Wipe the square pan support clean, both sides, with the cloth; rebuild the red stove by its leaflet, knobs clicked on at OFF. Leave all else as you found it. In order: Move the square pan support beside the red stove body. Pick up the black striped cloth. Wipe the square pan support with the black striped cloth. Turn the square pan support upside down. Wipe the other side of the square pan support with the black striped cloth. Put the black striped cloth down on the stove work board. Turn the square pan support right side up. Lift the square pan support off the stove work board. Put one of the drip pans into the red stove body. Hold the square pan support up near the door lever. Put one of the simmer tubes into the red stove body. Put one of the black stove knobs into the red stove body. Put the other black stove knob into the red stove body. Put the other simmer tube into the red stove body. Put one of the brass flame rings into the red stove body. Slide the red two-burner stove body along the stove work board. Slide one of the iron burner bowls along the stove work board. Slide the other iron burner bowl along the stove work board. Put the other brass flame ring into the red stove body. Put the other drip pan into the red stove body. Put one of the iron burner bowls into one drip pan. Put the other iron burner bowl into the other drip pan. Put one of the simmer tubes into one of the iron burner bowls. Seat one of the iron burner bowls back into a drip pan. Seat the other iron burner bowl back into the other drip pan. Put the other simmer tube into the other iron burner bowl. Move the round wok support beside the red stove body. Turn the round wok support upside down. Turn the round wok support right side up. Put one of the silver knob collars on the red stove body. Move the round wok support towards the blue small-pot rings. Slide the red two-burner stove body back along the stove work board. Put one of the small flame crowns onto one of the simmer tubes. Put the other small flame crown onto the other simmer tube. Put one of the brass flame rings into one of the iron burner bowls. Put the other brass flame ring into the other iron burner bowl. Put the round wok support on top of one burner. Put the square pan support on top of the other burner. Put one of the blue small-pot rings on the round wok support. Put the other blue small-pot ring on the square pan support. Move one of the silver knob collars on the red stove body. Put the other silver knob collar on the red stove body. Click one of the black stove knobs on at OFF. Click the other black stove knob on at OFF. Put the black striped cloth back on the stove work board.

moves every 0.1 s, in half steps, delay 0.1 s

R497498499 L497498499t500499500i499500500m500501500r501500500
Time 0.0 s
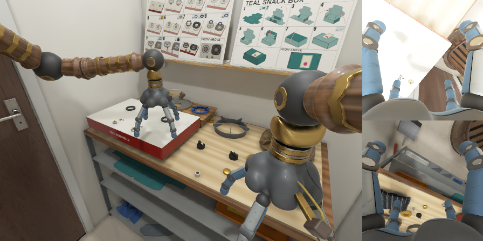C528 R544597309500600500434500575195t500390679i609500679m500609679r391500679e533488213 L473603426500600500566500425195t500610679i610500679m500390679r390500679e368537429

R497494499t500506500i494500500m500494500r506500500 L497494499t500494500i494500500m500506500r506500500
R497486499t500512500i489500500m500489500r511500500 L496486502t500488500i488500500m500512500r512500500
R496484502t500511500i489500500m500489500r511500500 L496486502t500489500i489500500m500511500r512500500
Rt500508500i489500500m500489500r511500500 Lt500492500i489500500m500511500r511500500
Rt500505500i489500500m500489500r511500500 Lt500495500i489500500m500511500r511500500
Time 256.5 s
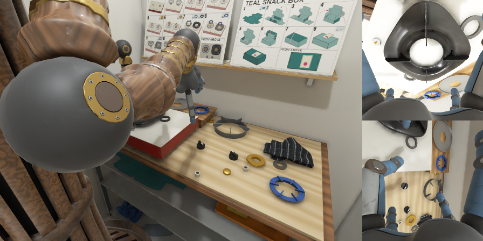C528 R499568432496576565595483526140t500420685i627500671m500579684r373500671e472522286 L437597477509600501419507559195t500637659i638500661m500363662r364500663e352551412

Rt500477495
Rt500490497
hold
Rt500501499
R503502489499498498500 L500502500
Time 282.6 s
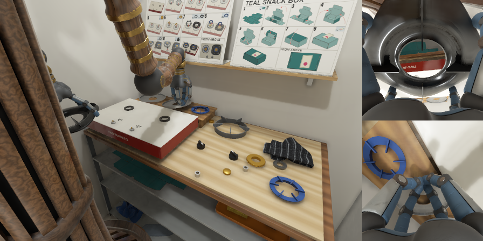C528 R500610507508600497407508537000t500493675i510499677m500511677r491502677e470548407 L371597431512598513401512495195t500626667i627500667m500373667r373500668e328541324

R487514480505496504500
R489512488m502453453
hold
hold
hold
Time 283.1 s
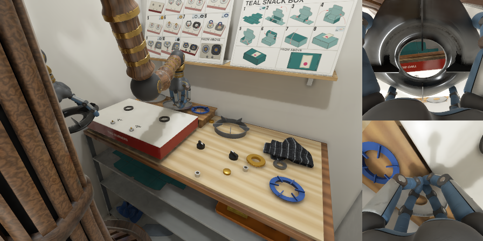C528 R497613503505600500407505537000t500492675i510499677m498511677r491501677e468550402 L371597431512598513401512495195t500626667i627500667m500373667r373500668e328541324

hold
R499498498500500500500
hold
hold
Li430500512m501570512
R499498498500500500500
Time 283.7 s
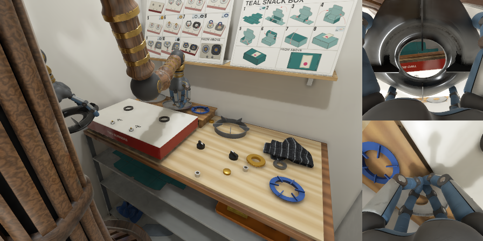C528 R497612503505600500408505538000t500492675i510500677m498511677r491501677e468550402 L371597431512598513401512495195t500626667i627500667m500373667r373500668e328541324

hold
Ri454501454r547498452
Rt500530474m502454454
Ri455501454r546497452
Rt500525477i459502460m503459459r542498458
Rt500509490i479502481m504478480r522498480
Rt500490501i506503499m504505498r494499498
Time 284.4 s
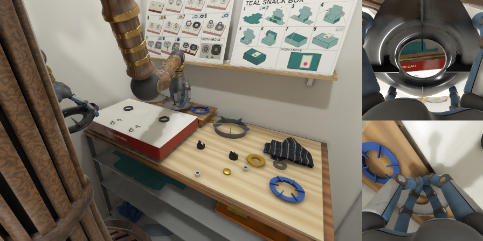C528 R497612504505600500408505539000t500492675i510500677m499511677r491501677e468550403 L371597431512598513401512495195t500626667i627500667m500373667r373500668e328541324

Rt500482504i516503504m504515503r483499503
Rm504515504r484500505
Rt500491503m501510504r489500504
R498496496500498500500t500499501i503499501m499503501
R497492495500494500500
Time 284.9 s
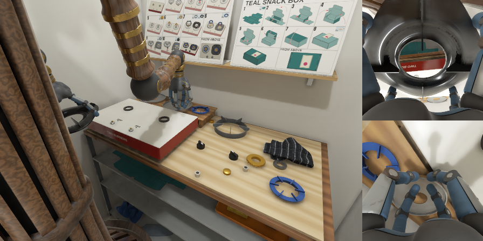C528 R497612503505600500408505538031t500475678i525503679m503525679r476500679e468550402 L371597431512598513401512495195t500626667i627500667m500373667r373500668e328541324

R495486496498498501500i499499500m499499500r501500500
R495480498498506501500m499499500 Li430499512r558499512
R491478505501516502500t500503500i494499499m499496500r505500499
R487480509501528502500t500508501m499496500r505500500
R482486514501540502500t500503501i494499500m499496500r505500500
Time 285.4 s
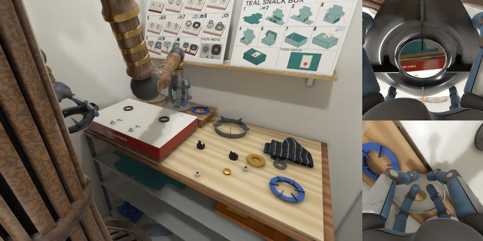C528 R496609503504600500409504542028t500476678i524501680m501524679r477500679e468550403 L371597431512598513401512495195t500626667i626500667m500373667r373500667e328541324

R477494516501548502500t500504500i495499500m499495500r505500500
R475498517501552502500t500503500m499495500r504500500
R473500518501554502500t500504498i495500497m500495497r505500497
R473500518502554504500t500511495i485500492m500486492r515500492
R475500517502554504500t500501500i500500501m500499500r501500500
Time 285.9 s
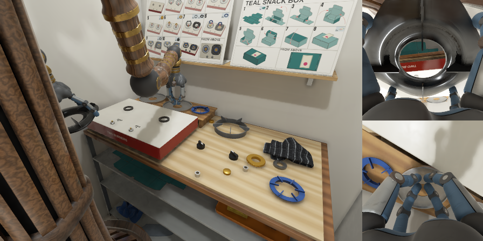C528 R490608508503600499436503577014t500484679i516500679m500517678r484500679e466548408 L371597431512598513401512495195t500626667i626500667m500373667r373500667e328541324

R476500515501550502500i504500503
R480500513501544502500m500503503
R483498511501534502500r498500501
R489498505501522502500
R495498503501512502500
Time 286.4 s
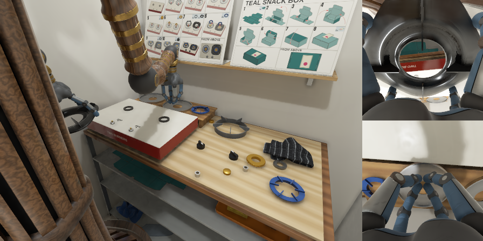C528 R485608513500600499475501597012t500485678i516500679m500516679r485500678e464547411 L371597431512598513401512495195t500626667i626500667m500373667r373500667e328541324

hold
hold
hold
R499502498
R499506498
R499510498
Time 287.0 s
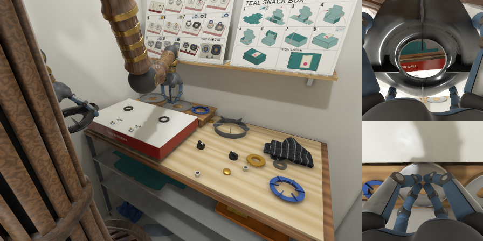C528 R484608513499600499480501598012t500485679i516500679m500516679r485500679e464547412 L371597431512598513401512495195t500626667i626500667m500373667r373500667e328541324

R499514498
R495516496
R493514490
R490510485
R487506480
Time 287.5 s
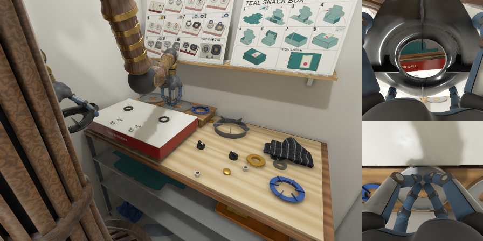C528 R483612512499600499480501598012t500485679i516500679m500516679r485500679e464547411 L371597431512598513401512495195t500626667i626500667m500373667r373500667e328541324

R482502473
R476498472
R474498471
R473500469
R473498469
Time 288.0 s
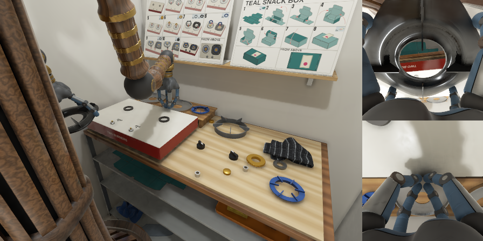C528 R478613506499600500480500598012t500485679i516500679m500516679r485500679e462550404 L371597431512598513401512495195t500626667i626500667m500373667r373500667e328541324

R470498468
R470498468
R470498468
R470498468
R470500468500500500500
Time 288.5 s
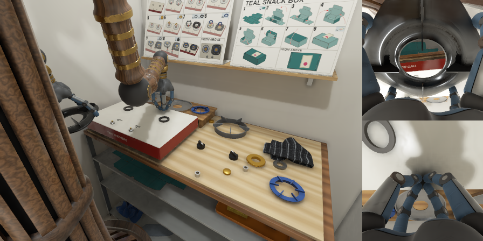C528 R470613498499600500480500598012t500485679i516500679m500516679r485500679e459553395 L371597431512598513401512495195t500626667i626500667m500373667r373500667e328541324

R475500472
R479498477
R485498483
R490500489
hold
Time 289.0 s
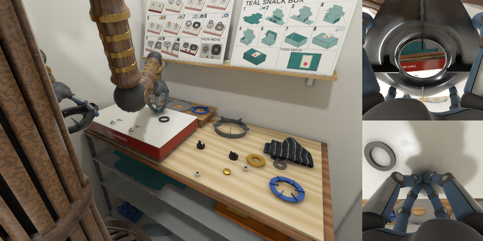C528 R464613492500600500480500598012t500485679i516500679m500516679r485500679e457554388 L371597431512598513401512495195t500626667i626500667m500373667r373500667e328541324

R498498496 Lt499462510i431500512m502570512r559498513
hold
hold
R502496499500498500500
R507492501500496500500t500497500i503500500m500502500r497500500
R516488505502490499500t500491500i508500500m500508500r491500500
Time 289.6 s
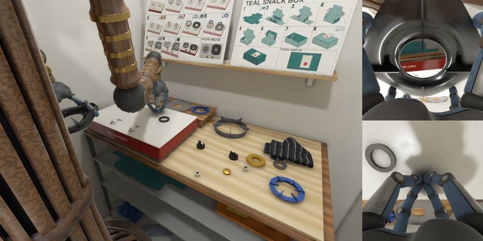C528 R464613491499600499479500598012t500485679i516500679m500516679r485500679e457555388 L371597431512598513401512495195t500627667i626501667m500373668r373500667e328541324

R527488509502482499500i508500500
R539490511504472498500i506500500
R548494514504466498500
R550498515504462498500
R553498516504460498500
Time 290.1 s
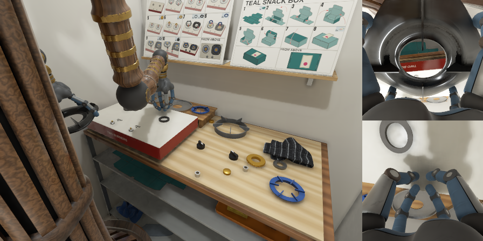C528 R473611495500600502457499590028t500476679i524500679m500524679r476500679e459554391 L371597431512598513401512495195t500627667i626501667m500373668r373500667e328541324

R554496517505460497500
R554496517505460497500
R554498517504460495500
R554498517504460495500
R553500516505462497500
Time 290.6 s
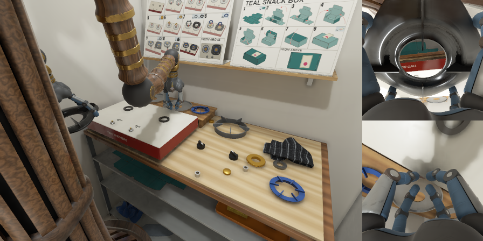C528 R488611500501600505426497567029t500476679i524500679m500524679r476500679e462553395 L371597431512598513401512495195t500627667i626501667m500373668r373500667e328541324

R548502516504464498500
R539502511503470496500
R531502509504478498500
R518506504502488499500
R508504503502494499500
